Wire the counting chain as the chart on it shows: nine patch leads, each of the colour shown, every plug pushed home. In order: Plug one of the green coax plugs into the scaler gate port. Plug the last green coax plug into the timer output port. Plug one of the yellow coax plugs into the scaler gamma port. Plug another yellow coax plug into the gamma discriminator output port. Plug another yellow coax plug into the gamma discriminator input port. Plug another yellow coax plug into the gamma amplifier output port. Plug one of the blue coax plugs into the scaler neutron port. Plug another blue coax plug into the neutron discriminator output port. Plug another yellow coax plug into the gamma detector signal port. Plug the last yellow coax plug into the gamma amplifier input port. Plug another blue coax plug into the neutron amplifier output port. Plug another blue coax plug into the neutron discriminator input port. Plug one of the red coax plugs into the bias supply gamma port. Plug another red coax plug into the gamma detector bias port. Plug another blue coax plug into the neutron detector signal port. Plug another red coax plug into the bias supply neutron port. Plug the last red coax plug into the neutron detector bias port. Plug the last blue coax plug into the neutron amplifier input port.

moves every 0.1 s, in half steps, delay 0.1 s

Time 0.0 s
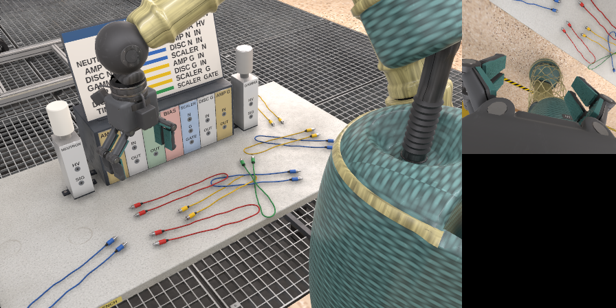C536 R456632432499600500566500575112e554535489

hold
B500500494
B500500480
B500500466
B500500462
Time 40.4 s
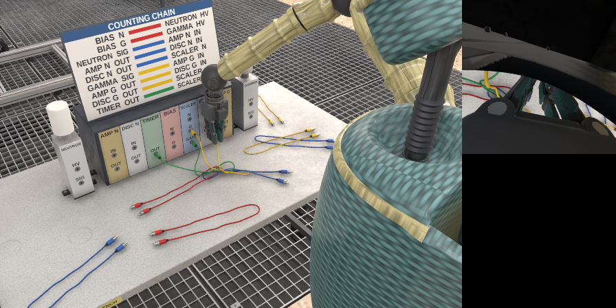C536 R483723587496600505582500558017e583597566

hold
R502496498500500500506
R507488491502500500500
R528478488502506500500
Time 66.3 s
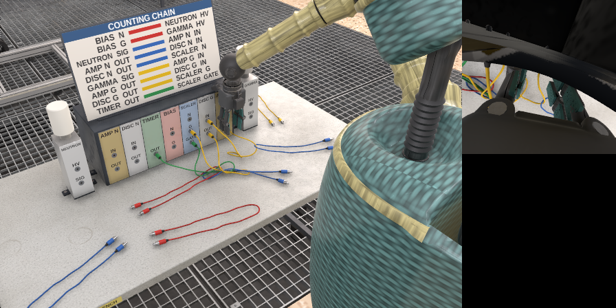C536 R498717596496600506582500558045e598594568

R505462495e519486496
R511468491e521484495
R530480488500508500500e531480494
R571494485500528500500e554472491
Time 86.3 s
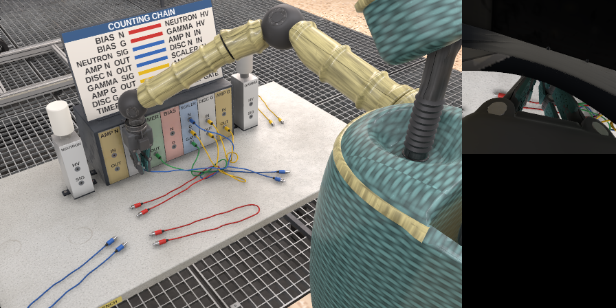C536 R425723547496600506582500557012e534610545

R500500500500500500509
hold
hold
hold
hold
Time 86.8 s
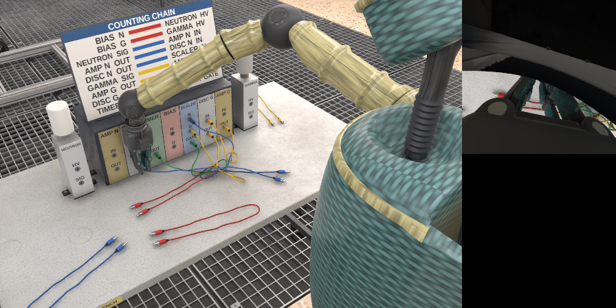C536 R425723547496600506582500557019e534610545

R500498498500500500506
R498494498
R498488500500500502500
R500480500
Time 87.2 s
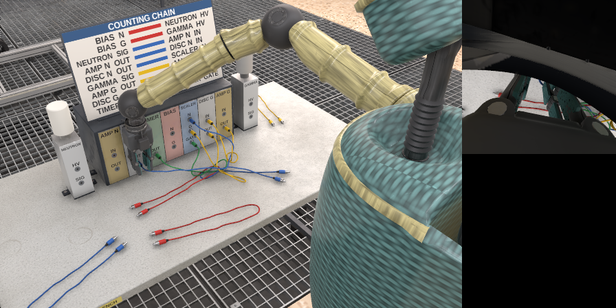C536 R425723547496600506582500557027e534610545

R502474498500500500518
R503470496
R501468496
R501462496e512482502
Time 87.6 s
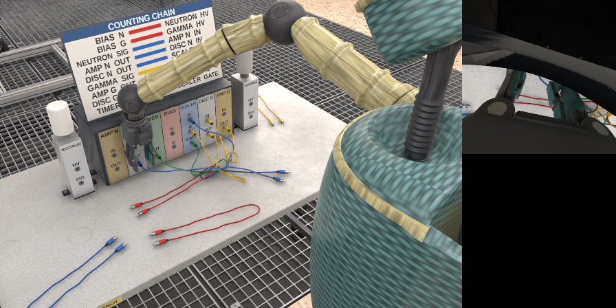C536 R426717546496600506582500557045e536607545

R505462495
R514472488
R533480478500494500500
R569482471500482500500e554456521
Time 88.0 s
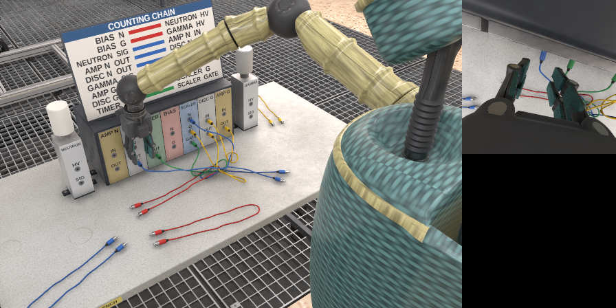C536 R427710545496600506582500557045e538602545

R602480475500470500500e582452537
R626484493500458500500e606460551
R636490512500446498500e621474559
R635496528498438498500e631492564
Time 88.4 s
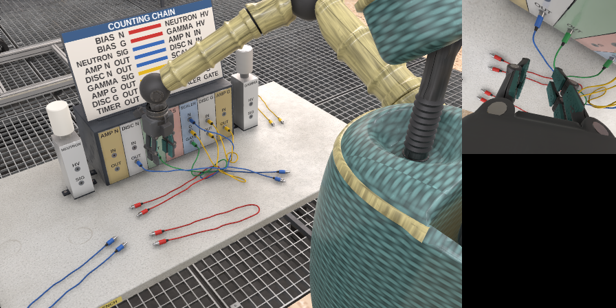C536 R447706540494600506568500574045e555592551

R628498539498434498500e633506562
R625500549500432498500e632516556
R620502557500428498500e634526550
R615504562498426498500e633534544
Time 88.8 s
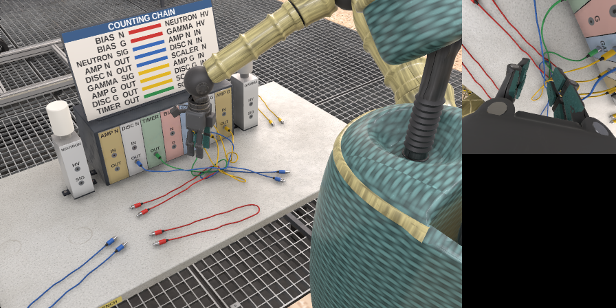C536 R476706547492600503525499597045e585592564

R610506567498424498500e630540538
R605508571500424498500e625546531
R603510572500424498500e620546522
R601510576500422498500e611544513
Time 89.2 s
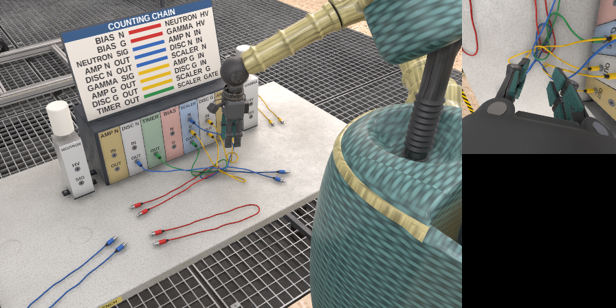C536 R500707561492600498469499595045e614600572

R596510582500422498500e604544508
R593512587500424498500e594544503
R588514593500426498500e585542499
R586514598500426498500e571540497
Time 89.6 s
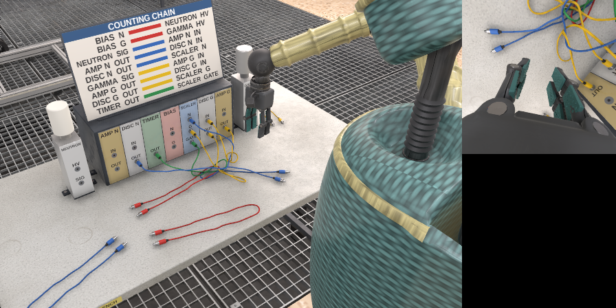C536 R522709578495600494421499562045e638610573

R577516605500428500500e555534497
R565520614502430500500e532532500
R550526620502434498500e507528505
R526530625502440498500e472524512
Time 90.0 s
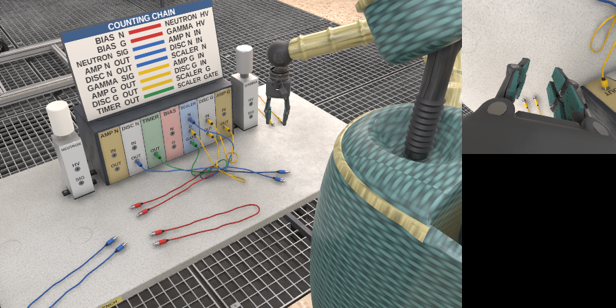C536 R539713600498600493401499511045e650618573

R496530621502448500500e445520517
R470528605502458500500e423520520
R458526583502468498500e419520517
R457520561502480500500
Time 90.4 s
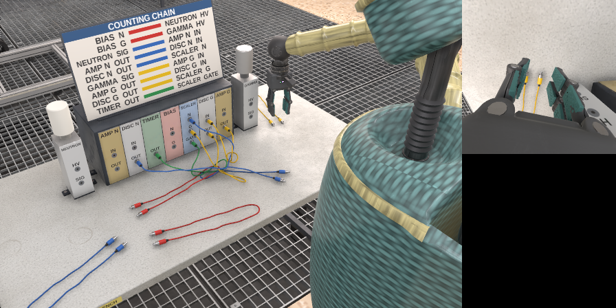C536 R541719625501600492404499472045e640623576

R466512540504490501500
R479506523
R488502511
hold
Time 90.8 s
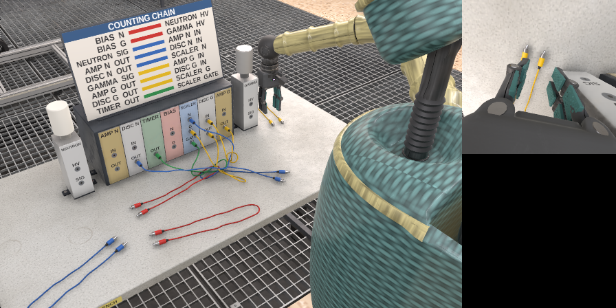C536 R534723635502600493407500462045e629626578

hold
hold
hold
hold
R498520502500500500478
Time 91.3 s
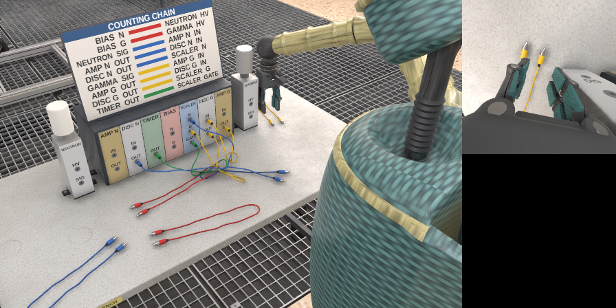C536 R534723636502600494407500462045e628626578

R497542506
R497554506500502500500
R500552502
R500536500e496524503
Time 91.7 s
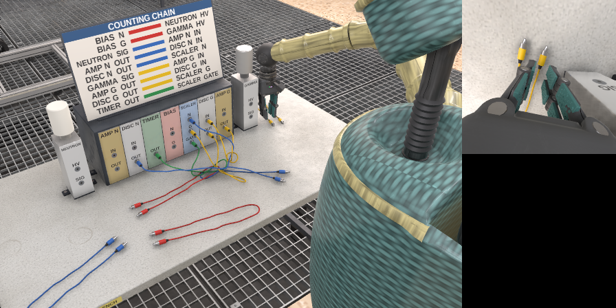C536 R533732637502600493407500463023e625629579

R500518498
R500506498
hold
hold
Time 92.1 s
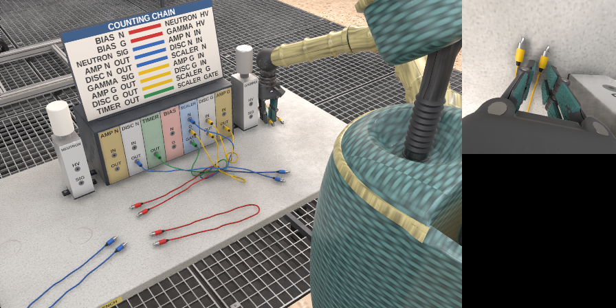C536 R533735637502600494407500463023e625632579

R500506498498500500483
hold
hold
R498504498
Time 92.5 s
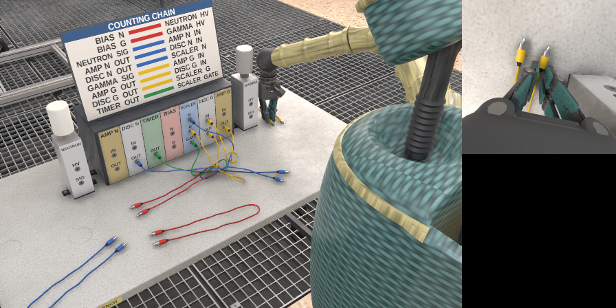C536 R534735637502600494407500463012e625632579

hold
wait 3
R501492492
R506478485498504500500
R520462470500526500500
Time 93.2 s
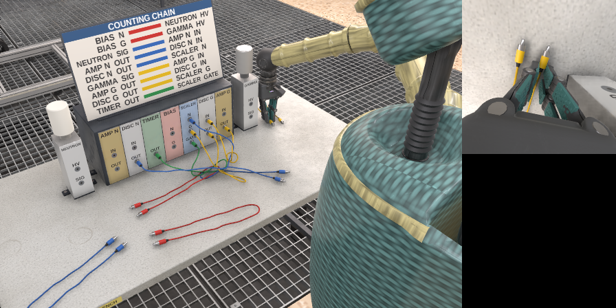C536 R534734636502600493407500464012e625631579

R530454454500552500500
R532458446500572500500e568470487
R530466445498584500500e564476487
R525474449498590500500e558478486
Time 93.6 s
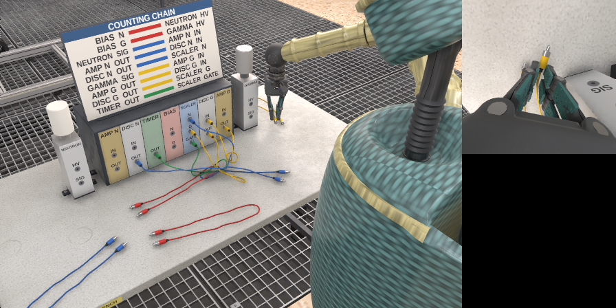C536 R540726626499600494400499506012e637625577

R523478453498590500500e550482487
R518480454498588500500e546482486
R516482454498588500500e538482487
R514486454498588498500e536484487
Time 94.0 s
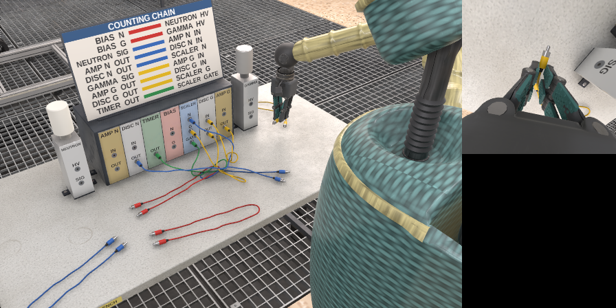C536 R544721616494600496426499568012e649620574

R512488453498586498500e530486488
R506488454498586500500e524484489
R502488454498586500500e517482490
R492492455500584498500e489458492
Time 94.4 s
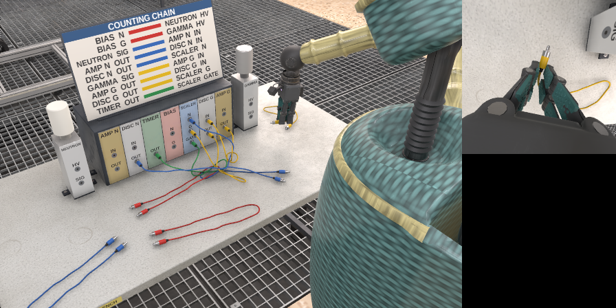C536 R546719606492600499484500599012e656617571

R477498459500584498500e449420491
R464502469500582500500e430420493
R454508486498582500500e425450500
R451512503498576500500e423474506
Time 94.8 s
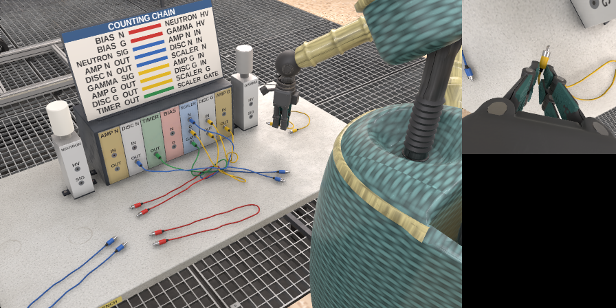C536 R540719598493600504545500589012e648604569

R453516520500566500500e428486506
R458514527500550500500e441494506
R466510526500530500500e455502506
R477506523502514502500
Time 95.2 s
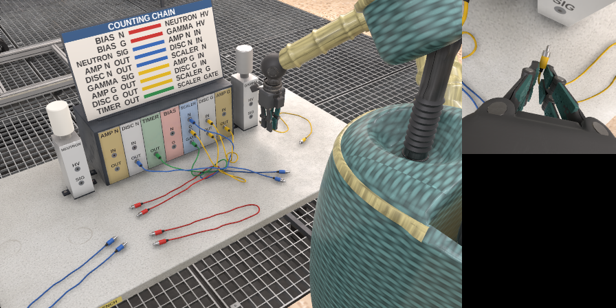C536 R531722603496600505579500561012e632600571

R486504516502506502500
R493500507
hold
hold
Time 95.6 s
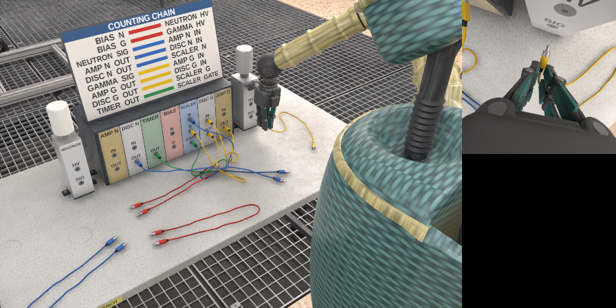C536 R528723606495600506582500557012e627601571

hold
R500500500
hold
hold
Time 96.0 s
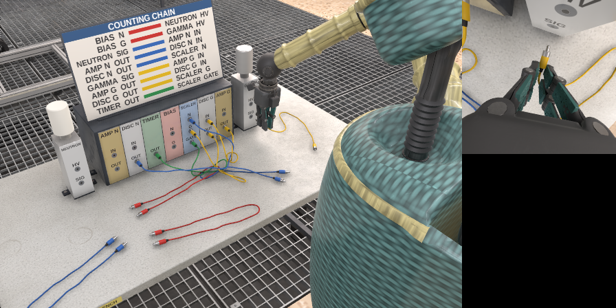C536 R528723606495600506582500558012e627601571

hold
R484500512
R472500525
R475502523
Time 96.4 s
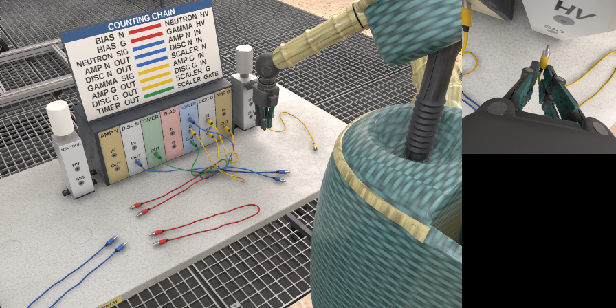C536 R526723608495600506582500558012e626601572

R486500514500500500500
R492498511
R492496511e497508504
R490498511
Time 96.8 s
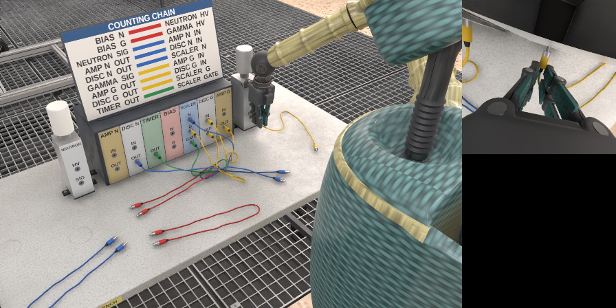C536 R524723612496600505582500558012e621602572

R490498513
R488498515
R488498516
R490498511
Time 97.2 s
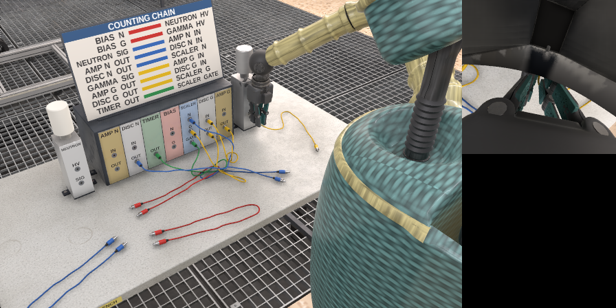C536 R523723613497600505582500557012e620603573

hold
R495498507
R497498504
hold
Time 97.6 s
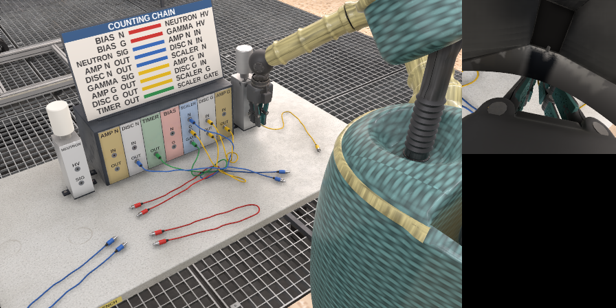C536 R523723613496600505582500558012e620603573

hold
hold
R498500500500500500500
hold
hold
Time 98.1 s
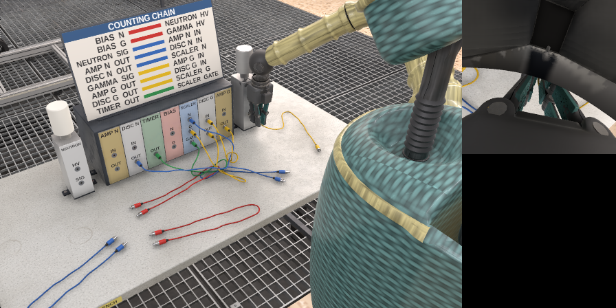C536 R523723613496600505582500557012e620603573

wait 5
R500500500500500500510
hold
hold
hold
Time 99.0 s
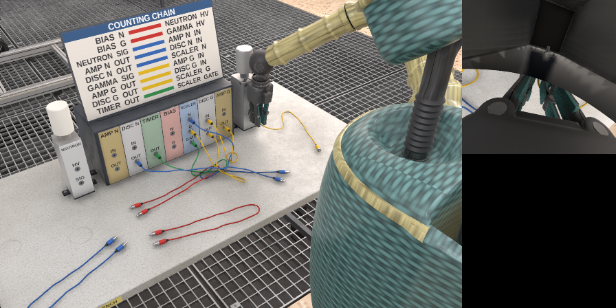C536 R523723613496600505582500558021e620603573

R501496496500500500505
R505486493502500502500
R512474487502494502500
R529460478502470500500
